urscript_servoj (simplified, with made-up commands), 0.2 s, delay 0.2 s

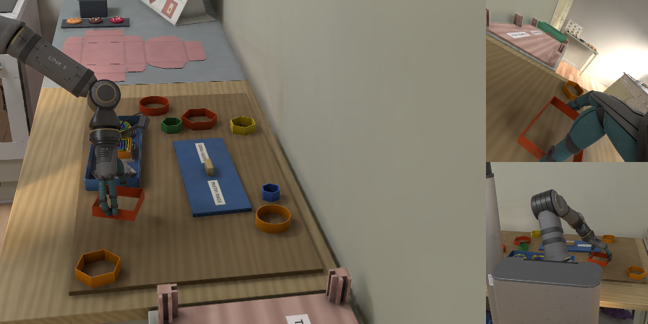R joints -41 29 -47 105 -22 56 121, 475 -108 932, 20 -6 -98, -28 -96 0, 81, tips 12 -12 103, 18 86 105, 4 85 105. Torso joints 516. Base. Camera 523 -1226 1661, 16 85 -50, 98 -17 3
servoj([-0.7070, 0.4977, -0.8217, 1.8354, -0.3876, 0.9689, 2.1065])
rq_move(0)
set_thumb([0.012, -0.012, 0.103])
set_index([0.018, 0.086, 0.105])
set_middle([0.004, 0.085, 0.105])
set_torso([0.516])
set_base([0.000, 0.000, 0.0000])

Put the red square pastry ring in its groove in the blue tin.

servoj([-0.9303, 0.4383, -0.7738, 1.7998, -0.4065, 1.1472, 2.2335])
rq_move(32)
set_thumb([0.012, 0.000, 0.106])
set_index([0.017, 0.080, 0.107])
set_middle([0.004, 0.082, 0.105])
